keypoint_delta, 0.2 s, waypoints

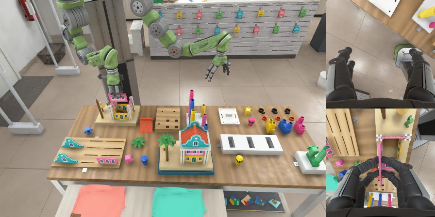R -304 761 954, 0 100 -10, 7 10 99, 0, tips 18 -7 146, 18 7 146, -18 7 146, -18 -7 146. L 328 784 1160, 0 100 0, -90 0 -44, 126, tips 18 74 147, 18 -74 147, -18 -74 147, -18 74 147. Base. Camera 986, -3 68 73, 100 4 0

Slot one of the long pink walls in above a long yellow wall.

R502504552501501503501500503t500516492i500475487m500477487r500524487 L499500501501500499501500499 B500500500
